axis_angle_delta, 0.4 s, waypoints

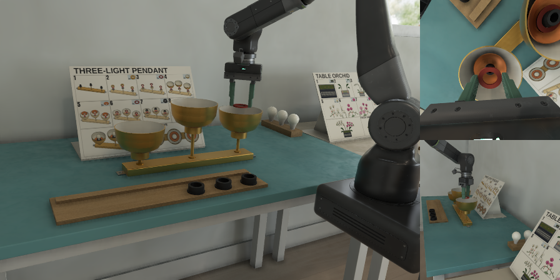R 485 169 187, -1 0 -100, 64 77 0, 46. Base. Camera -500 825 416, 83 -47 -29, -47 -88 6

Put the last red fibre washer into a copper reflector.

position: 0.6 -0.6 -4.2; rotation: -0.74 -0.66 0.12 0.4; gripper: 4.3
base: 0.0 0.0 0.0
